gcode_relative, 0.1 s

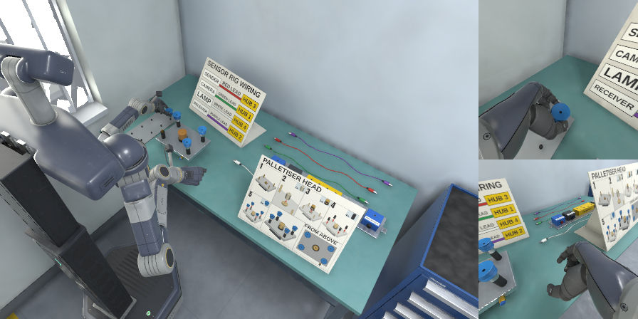R 379 -220 114, 56 33 -76, 48 -88 -3, 32, tips 15 14 124, 16 79 125, 6 43 74, -10 40 66, -21 39 60. L 677 148 64, 44 -42 -79, -69 -73 0, 19, tips 15 -23 124, 14 -69 125, 7 -44 65, -10 -41 58, -21 -41 53. Base. Camera -296 -754 1176, 59 29 -76, 48 -88 4

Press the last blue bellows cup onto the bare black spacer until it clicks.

T1 G91 G1 X0.0 Y0.0 Z0.0 A0.0 B0.0 C0.0 S31.8
T2 G91 G1 X-6.6 Y-3.7 Z17.7 A0.0 B0.0 C-0.5 S4.0
